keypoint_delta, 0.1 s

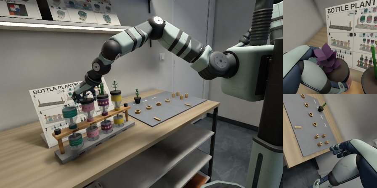R 653 85 1066, 0 100 1, -91 -1 42, 81, tips 13 -10 103, 18 89 104, 3 90 105, -11 90 102. L -258 194 629, -5 90 44, 99 -1 13, 59, tips 13 -5 104, 20 -77 105, 5 -77 105, -8 -36 47. Base. Camera 1218, -2 28 96, 100 5 0

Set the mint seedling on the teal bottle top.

R500500500 L500500499513501502486501498t500507500i500495500m500495500r500502505 B500500500
